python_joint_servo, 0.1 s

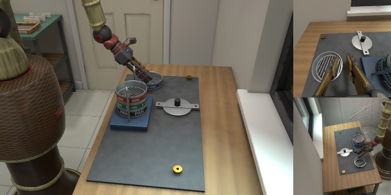R joints -38 13 53 102 -131 35 -14, 543 249 94, 70 -1 -72, 0 -100 1, 30. Torso joints 287. Base. Camera 696 -813 709, -12 81 -57, 99 13 -3
arm.servo_j([-0.663, 0.226, 0.925, 1.774, -2.294, 0.617, -0.242])
arm.gripper.move(0.030)
torso.move(0.287)
base.move(0.000, 0.000, 0.000)

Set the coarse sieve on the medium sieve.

arm.servo_j([-0.659, 0.222, 0.930, 1.772, -2.307, 0.611, -0.233])
